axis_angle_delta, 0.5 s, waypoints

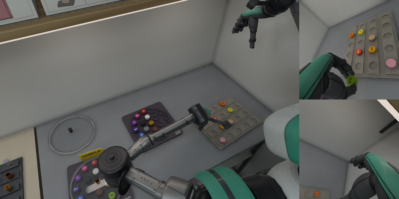R 570 -133 424, 0 0 -100, 100 0 0, 96, tips 15 -12 123, 21 106 124, 4 106 125, -13 107 122, -28 104 102. L 433 42 83, 1 0 -100, -76 65 -1, 19, tips 15 -29 124, 23 -63 125, 6 -63 125, -10 -41 57, -22 -41 52. Base. Camera -14 377 821, 66 -14 -73, -24 -97 -3

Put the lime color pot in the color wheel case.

right position: 0.0 0.0 0.0
left position: 4.0 11.1 -1.2; rotation: 0.48 0.07 -0.87 1.1; gripper: 0.4; thumb: 0.1 -1.6 -0.5; index: -0.1 0.7 -0.2; middle: 0.0 0.8 -0.3; ring: 0.0 -0.2 -0.2; little: 0.0 0.0 -0.1
base: 0.0 0.0 0.0
